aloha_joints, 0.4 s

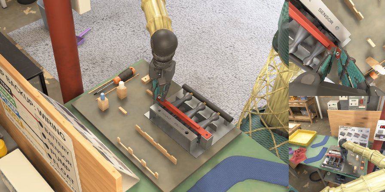R joints 121 73 51 120 92 78 31, 608 -413 98, 0 -1 -100, 23 -97 1, 17. Torso joints 614. Camera 1481 71 1108, -59 -37 -72, -54 84 1
[2.107, 1.267, 0.891, 2.098, 1.610, 1.362, 0.546, 0.15, 0.614]

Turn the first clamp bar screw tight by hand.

[2.114, 1.270, 0.880, 2.083, 1.614, 1.353, -0.279, 0.15, 0.613]
